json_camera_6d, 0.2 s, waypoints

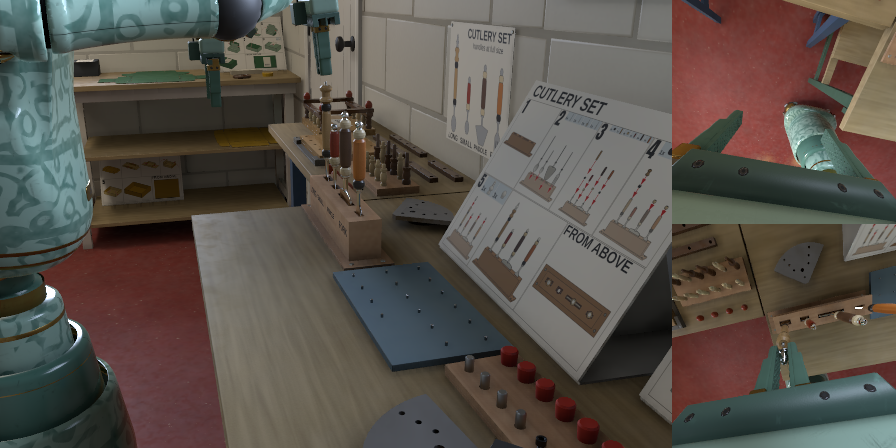R -21 -275 1185, 10 93 35, 25 32 -92, 12. L -258 -268 1422, 1 94 33, 24 32 -92, 110. Base. Camera 402, -1 -94 -33
{"right": {"position": [-0.021, -0.275, 1.185], "rotation": [0.964, -0.179, 0.197, 0.246, 0.316, -0.916], "gripper": 0.012}, "left": {"position": [-0.258, -0.268, 1.422], "rotation": [0.970, -0.084, 0.227, 0.243, 0.317, -0.917], "gripper": 0.110}, "base": [0.000, 0.000, 0.000]}

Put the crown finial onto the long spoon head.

{"right": {"position": [-0.029, -0.274, 1.184], "rotation": [0.940, -0.308, 0.148, 0.246, 0.308, -0.919], "gripper": 0.000}, "left": {"position": [-0.258, -0.268, 1.422], "rotation": [0.970, -0.085, 0.227, 0.243, 0.317, -0.917], "gripper": 0.110}, "base": [0.000, 0.000, 0.000]}
